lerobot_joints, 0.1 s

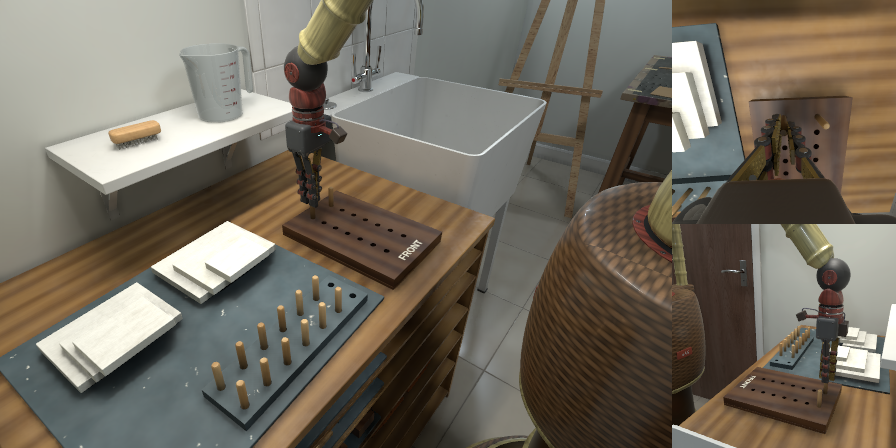R joints -10 41 28 72 0 39 0, 689 113 831, 0 0 -100, 17 -99 1, 9. Torso joints 265. Base. Camera 42 613 1310, 62 -55 -56, -67 -75 -1
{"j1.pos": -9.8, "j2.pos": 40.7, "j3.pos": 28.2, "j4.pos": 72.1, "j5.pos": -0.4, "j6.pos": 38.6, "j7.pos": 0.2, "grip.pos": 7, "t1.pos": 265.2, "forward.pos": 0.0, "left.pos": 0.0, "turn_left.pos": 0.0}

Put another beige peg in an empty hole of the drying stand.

{"j1.pos": -9.7, "j2.pos": 41.6, "j3.pos": 28.4, "j4.pos": 71.7, "j5.pos": -0.4, "j6.pos": 38.0, "j7.pos": 0.2, "grip.pos": 0, "t1.pos": 265.2, "forward.pos": 0.0, "left.pos": 0.0, "turn_left.pos": 0.0}
